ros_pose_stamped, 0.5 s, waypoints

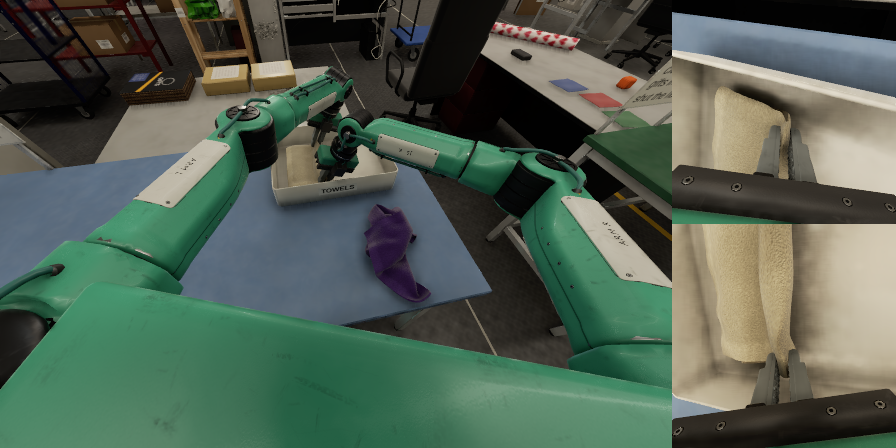R 625 139 48, 3 43 -90, 41 -83 -38, 11. L 805 208 46, -9 36 -93, 36 -86 -37, 9. Base. Head 10 55. Camera 128 13 544, 56 10 -82, 17 -98 0
right_pose: {position: {x: 0.6250, y: 0.1395, z: 0.0484}, orientation: {x: -0.954, y: -0.204, z: -0.060, w: 0.210}}
right_gripper: {position: 0.0109}
left_pose: {position: {x: 0.8053, y: 0.2075, z: 0.0459}, orientation: {x: -0.963, y: -0.190, z: 0.012, w: 0.189}}
left_gripper: {position: 0.0094}
base: {forward: 0.0000, left: 0.0000, turn_left: 0.000}
head: {pan: 0.176, tilt: 0.958}

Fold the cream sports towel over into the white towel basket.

right_pose: {position: {x: 0.6250, y: 0.1395, z: 0.0491}, orientation: {x: -0.954, y: -0.204, z: -0.060, w: 0.212}}
right_gripper: {position: 0.0068}
left_pose: {position: {x: 0.8032, y: 0.2078, z: 0.0467}, orientation: {x: -0.963, y: -0.190, z: 0.012, w: 0.190}}
left_gripper: {position: 0.0054}
base: {forward: -0.0003, left: 0.0003, turn_left: 0.000}
